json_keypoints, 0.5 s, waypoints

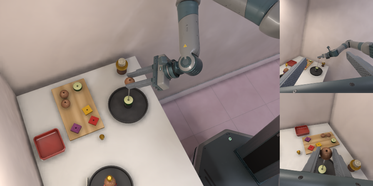R 536 -501 235, 66 -45 -60, -56 -83 0, 38. L 429 95 524, 12 -99 -7, -91 -14 38, 128. Camera 859 -3 1285, -28 -37 -89, -86 50 6
{"right": {"points": [456.5, -446.7, 307.5, 552.2, -476.7, 235.4, 519.4, -524.9, 235.5]}, "left": {"points": [414.1, 213.7, 532.8, 361.2, 84.5, 552.3, 496.5, 105.4, 496.2]}}

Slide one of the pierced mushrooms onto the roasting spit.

{"right": {"points": [455.8, -445.8, 210.9, 551.0, -476.6, 138.8, 519.2, -523.3, 138.9]}, "left": {"points": [413.9, 213.8, 532.7, 361.0, 84.6, 552.2, 496.4, 105.4, 496.2]}}
